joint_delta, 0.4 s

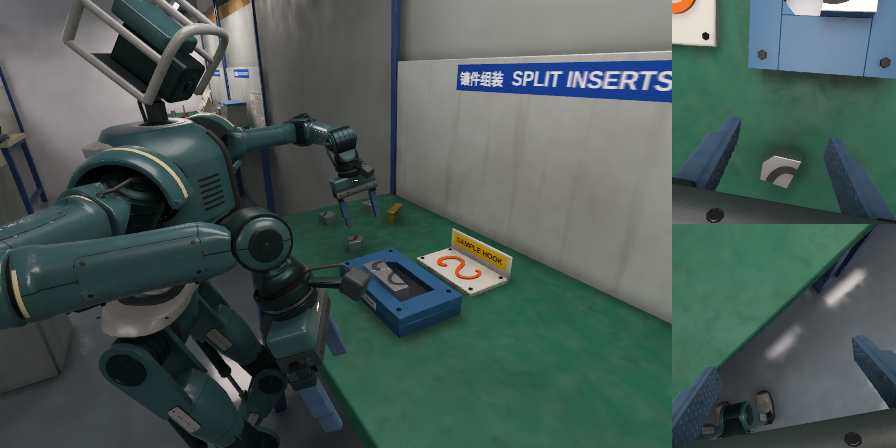R joints 59 102 -57 125 -94 71 31, 363 -434 149, 33 -3 -94, -8 -100 0, 108. L joints 89 44 -86 116 -100 85 -3, 446 136 129, 22 -8 -97, -94 -28 -19, 70. Torso joints 393. Base. Camera 377 -794 514, 0 92 -39, 100 -2 -5

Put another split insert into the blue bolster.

R500500500500500500501500 L457569469474532518372504 B500500500
